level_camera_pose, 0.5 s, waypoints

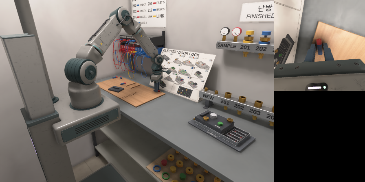R 122 486 1127, 0 100 0, -45 0 -89, 22. Base. Camera 511, -2 40 92, 100 5 0
R530622532500600500455500411022 B500500500

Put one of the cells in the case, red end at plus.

R530622532500600500455500411010
